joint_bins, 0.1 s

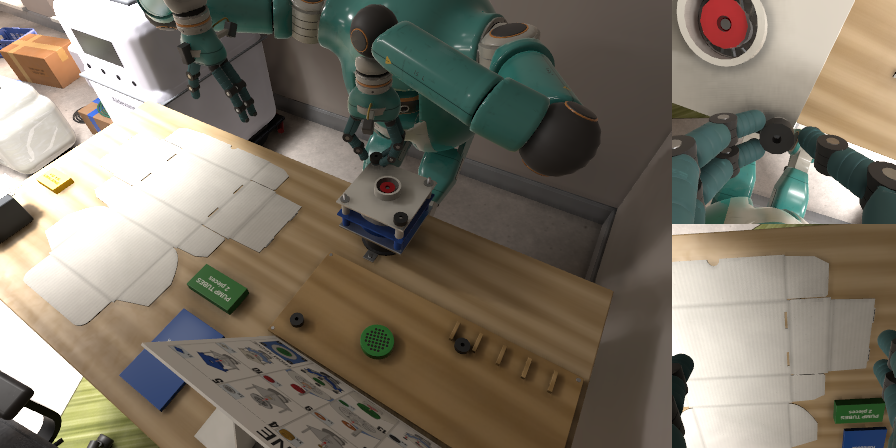R joints 116 77 -43 114 112 -115 -19, 439 -220 957, 0 0 -100, 0 100 0, 126, tips 0 -75 146, 12 74 147, -12 74 147. L joints 123 59 -56 129 111 -102 -150, 361 89 892, 0 0 -100, 34 -94 0, 23, tips 0 19 145, 12 -21 147, -12 -21 146. Torso joints 295. Base. Camera 882 392 1406, -51 -40 -77, -55 83 -7

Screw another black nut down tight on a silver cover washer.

128 128 128 128 128 128 128 255 128 128 128 128 128 128 128 128 128 133 131 123 128 129 132 167 63 128 128 128 128 128 128 128 128 128 127 128 128 128
